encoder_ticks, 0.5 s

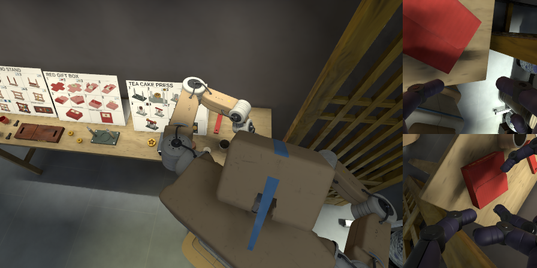R joints 63 9 -76 101 -67 -34 96, 354 52 149, 22 50 -83, 33 77 55, 0, tips 0 0 146, 0 11 108. L joints 78 36 -97 116 -60 -24 -71, 369 137 120, 23 -30 -93, 56 -74 38, 59, tips 0 38 138, 0 -38 138. Torso joints 580. Base. Camera -132 5 1148, 34 34 -88, 63 -78 -5
2765,2153,1180,3199,1282,1656,3142,0,0,0,146,0,11,108,2938,2454,949,3364,1362,1777,1244,59,0,38,138,0,-38,138,580,0,0,2048

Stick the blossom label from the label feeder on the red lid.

2765,2153,1181,3201,1281,1655,3143,0,0,0,147,0,12,108,2938,2453,949,3365,1361,1776,1246,59,0,38,138,0,-37,138,580,1,-19,2065
